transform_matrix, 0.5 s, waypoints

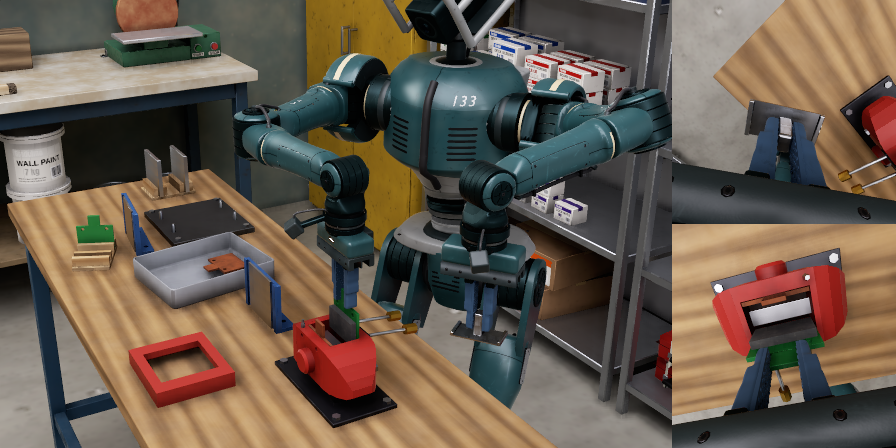R 499 28 166, 0 0 -100, -51 -86 0, 25. L 540 281 211, 0 0 -100, 9 -100 0, 13. Base. Camera 1665 719 865, -79 -48 -39, -52 86 0
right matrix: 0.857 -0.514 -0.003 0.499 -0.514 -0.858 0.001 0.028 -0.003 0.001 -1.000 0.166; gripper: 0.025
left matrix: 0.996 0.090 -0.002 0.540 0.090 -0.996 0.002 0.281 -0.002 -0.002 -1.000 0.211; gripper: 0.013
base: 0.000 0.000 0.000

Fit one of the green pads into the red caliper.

right matrix: 0.858 -0.514 -0.004 0.499 -0.514 -0.858 0.001 0.028 -0.004 0.001 -1.000 0.154; gripper: 0.000
left matrix: 0.996 0.090 -0.002 0.540 0.090 -0.996 0.002 0.280 -0.002 -0.002 -1.000 0.212; gripper: 0.000
